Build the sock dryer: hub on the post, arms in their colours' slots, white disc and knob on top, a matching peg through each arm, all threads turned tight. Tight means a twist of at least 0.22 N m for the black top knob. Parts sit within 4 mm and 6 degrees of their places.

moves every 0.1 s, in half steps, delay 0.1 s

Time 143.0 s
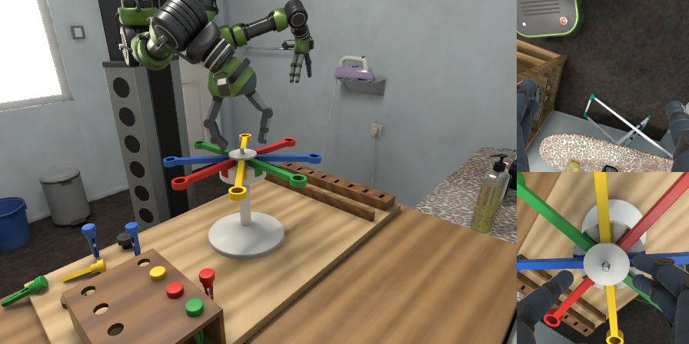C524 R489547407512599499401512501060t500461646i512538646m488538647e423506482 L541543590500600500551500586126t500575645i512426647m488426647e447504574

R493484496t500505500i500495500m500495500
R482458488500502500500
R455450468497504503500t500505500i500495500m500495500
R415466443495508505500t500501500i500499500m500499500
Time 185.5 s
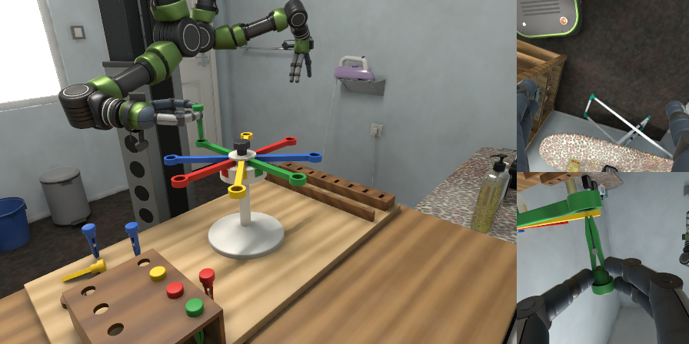C524 R462540433591510541460491591013t500483645i512509646m488517646e443502496 L541543590500600500551500586126t500575645i512426647m488426647e447504574

R500516500
R500516500
R498516500
R498514500
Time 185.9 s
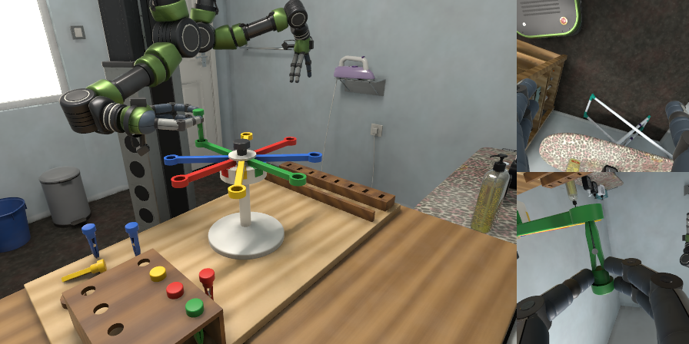C524 R462542433591509541460491591013t500483645i512509646m488517646e443502496 L541543590500600500551500586126t500575645i512426647m488426647e447504574

R498514500
R498514500
R498516500
R498516500
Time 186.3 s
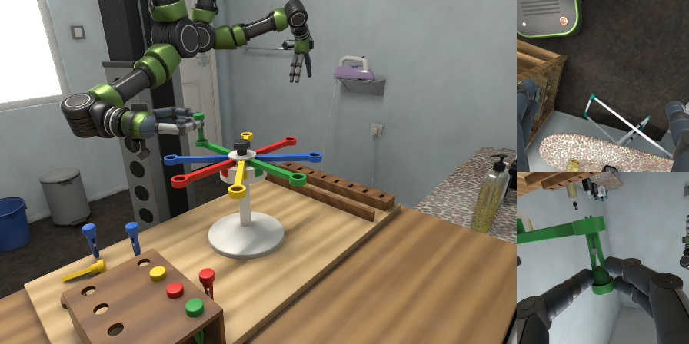C524 R462545433591509541460491591013t500483645i512509646m488517646e442502495 L541543590500600500551500586126t500575645i512426647m488426647e447504574

R500516500
R500514500
R500514500
R498514500
